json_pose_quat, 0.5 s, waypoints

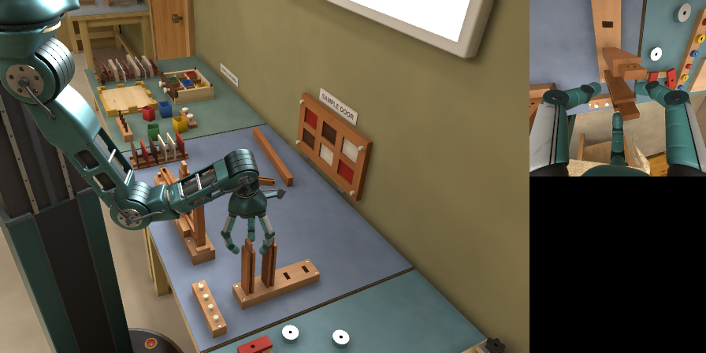R 340 303 183, 21 -11 -97, 64 -74 22, 58, tips 0 -37 152, 32 19 153, -32 19 152. Base. Camera 905 -250 939, -57 60 -57, 70 71 4
{"arm": {"position": [0.340, 0.303, 0.183], "rotation": [0.087, 0.929, 0.350, 0.082], "gripper": 0.058, "thumb": [0.000, -0.037, 0.152], "index": [0.032, 0.019, 0.153], "middle": [-0.032, 0.019, 0.152]}, "base": [0.000, 0.000, 0.000]}

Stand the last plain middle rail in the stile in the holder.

{"arm": {"position": [0.353, 0.301, 0.162], "rotation": [0.089, 0.930, 0.347, 0.084], "thumb": [0.000, -0.038, 0.152], "index": [0.032, 0.019, 0.152]}}
